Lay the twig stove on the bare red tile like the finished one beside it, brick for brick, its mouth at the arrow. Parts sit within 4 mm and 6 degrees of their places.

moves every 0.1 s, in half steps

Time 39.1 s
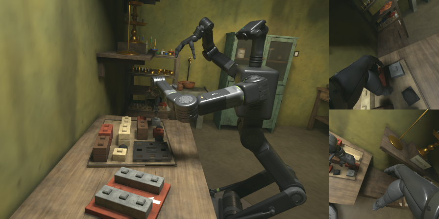C518 R541518596500600500403500523096t515488623i521606624m504606625r487607622l472604602e593511651 L498600558501600500525500403046t515495625i515412626m506457574r490460566l479461559e534563462

L525528561501526502500
L517528539501518502500
L511526523502512500500
L506514510
L504506501500500500500
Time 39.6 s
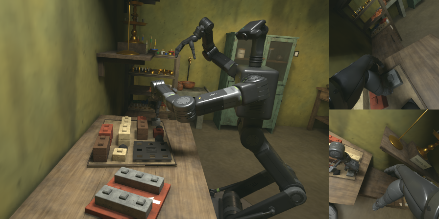C518 R541518596500600500403500523096t515488623i521606624m504606625r487607622l472604602e593511651 L501606566500600500513500401046t515495625i515412626m506457574r490460566l479461559e534566471

hold
hold
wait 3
L499498496
hold
L501498496
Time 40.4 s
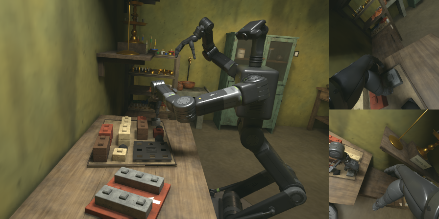C518 R541518596500600500403500523096t515488623i521606624m504606625r487607622l472604602e593511651 L501606565500600500514500401046t515495625i515412626m506457574r490460566l479461559e534567471

hold
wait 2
L500514498
L498532500e502510500
L500544500
L500540500
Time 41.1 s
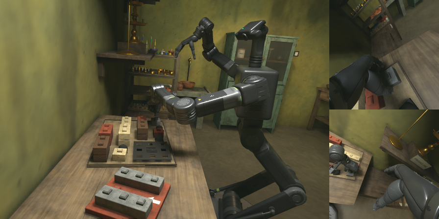C518 R541518596500600500403500523096t515488623i521606624m504606625r487607622l472604602e592511651 L501613565500600500514500401046t515495625i515412626m506457574r490460566l479461559e534568471

L500534498
L502524499
L502514499
hold
L500500498
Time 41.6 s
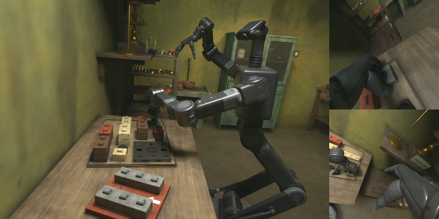C518 R541518596500600500403500523096t515488623i521606624m504606625r487607622l472604602e592511651 L501618565500600500514500401046t515495625i515412626m506457574r490460566l479461559e535571471

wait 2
L502500499t500496500i500504500
Lt500490500i500510500
L502500499t500490500i500510500
L500500498t500498500i500503500
Lt501483498i501517498m500500498r500500498l500500499
